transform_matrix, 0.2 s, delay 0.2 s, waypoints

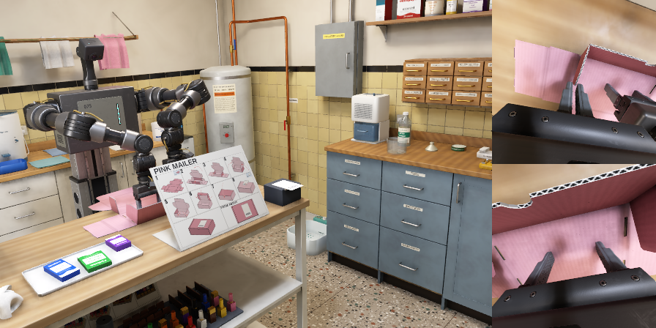R 525 -25 15, 1 0 -100, 0 -100 0, 80. L 533 121 91, 6 0 -100, 3 -100 0, 7. Base. Camera 1968 -767 643, -72 64 -28, 68 73 -5
right matrix: 1.000 0.005 0.010 0.525 0.005 -1.000 -0.001 -0.025 0.010 0.001 -1.000 0.015; gripper: 0.080
left matrix: 0.998 0.028 0.063 0.533 0.028 -1.000 0.002 0.121 0.063 0.000 -0.998 0.091; gripper: 0.007
base: 0.000 0.000 0.000

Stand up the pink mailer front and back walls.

right matrix: 1.000 0.006 0.002 0.524 0.006 -1.000 0.005 -0.023 0.002 -0.005 -1.000 -0.001
left matrix: 0.799 0.598 0.057 0.463 0.600 -0.800 -0.003 0.118 0.044 0.037 -0.998 0.111; gripper: 0.069
base: 0.000 0.000 -0.001
